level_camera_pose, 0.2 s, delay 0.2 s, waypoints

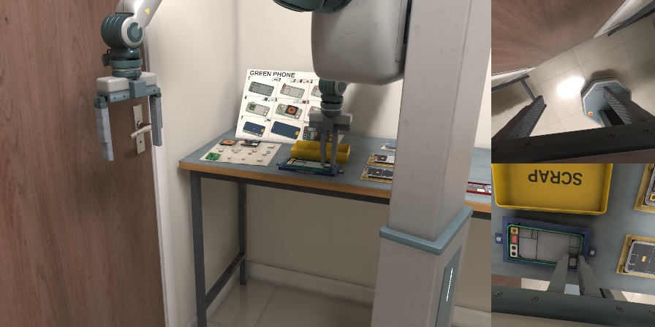R 269 498 1393, 0 100 0, 93 0 -37, 20. L -261 316 992, 0 100 0, 63 0 77, 128. Base. Camera 534, 0 34 94, 100 0 0
R567624598500600500593500463020 L435579498500600500563500577128 B500500500

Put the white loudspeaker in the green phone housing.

R567625598500600500593500463017
